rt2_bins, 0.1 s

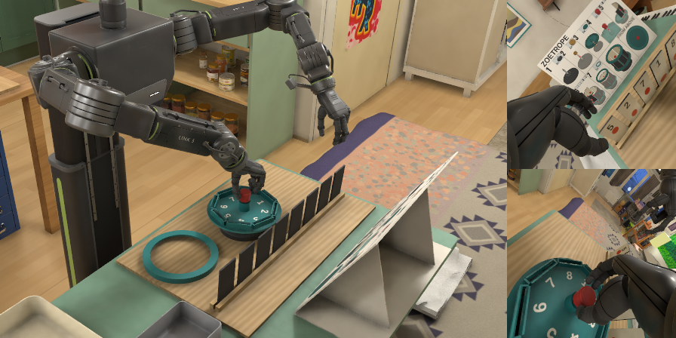R 469 6 112, 1 -2 -100, 20 98 -1, 35, tips 12 15 104, 20 63 105, 5 63 105, -8 34 55, -18 33 49. L 557 241 197, 0 0 -100, -97 26 0, 40, tips 13 -13 105, 20 -65 106, 5 -65 106, -9 -34 55, -18 -33 50. Base. Camera 1185 -995 943, -48 70 -53, 81 59 4

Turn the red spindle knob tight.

0 128 128 128 128 129 170 170 128 130 128 128 127 128 128 126 128 128 128 128 128 128 128 128 128 128 128 128 128 130 128 128 128 128 128 128 128 128 128 128 128 128 128 128 128 128 128 128
